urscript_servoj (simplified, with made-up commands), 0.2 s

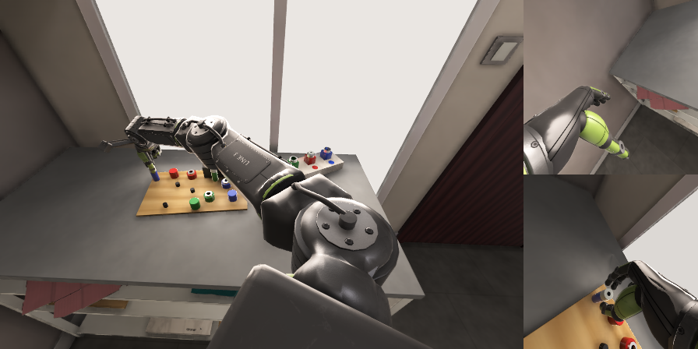R joints 87 31 -109 30 84 -46 38, 709 -428 74, -1 0 -100, 88 -47 -1, 33, tips 15 23 124, 24 71 126, 6 71 126, -10 40 66, -21 39 60. L joints 66 18 -40 93 32 -105 40, 580 111 231, 0 0 -100, -100 0 0, 96, tips 15 12 123, 21 -106 124, 4 -106 125, -13 -107 122, -28 -104 102. Torso joints 378. Base. Head -63 41. Camera 63 -76 574, 34 -67 -66, -89 -46 0
right: servoj([1.5105, 0.5328, -1.9004, 0.5304, 1.4683, -0.7966, 0.6609])
right: rq_move(167)
right: set_thumb([0.015, 0.023, 0.124])
right: set_index([0.024, 0.071, 0.126])
right: set_middle([0.006, 0.071, 0.126])
right: set_ring([-0.010, 0.040, 0.066])
right: set_little([-0.021, 0.039, 0.060])
left: servoj([1.1533, 0.3110, -0.6918, 1.6305, 0.5611, -1.8263, 0.7014])
left: rq_move(0)
left: set_thumb([0.015, 0.012, 0.123])
left: set_index([0.021, -0.106, 0.124])
left: set_middle([0.004, -0.106, 0.125])
left: set_ring([-0.013, -0.107, 0.122])
left: set_little([-0.028, -0.104, 0.102])
set_torso([0.378])
set_base([0.000, 0.000, 0.0000])
set_head([-1.0913, 0.7196])

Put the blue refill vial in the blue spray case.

right: servoj([1.5099, 0.5321, -1.9001, 0.5293, 1.4683, -0.7959, 0.6604])
right: rq_move(171)
right: set_thumb([0.015, 0.025, 0.124])
right: set_index([0.024, 0.068, 0.126])
right: set_middle([0.006, 0.068, 0.126])
right: set_little([-0.021, 0.039, 0.059])
set_base([0.000, 0.000, -0.0001])
set_head([-1.0899, 0.7195])
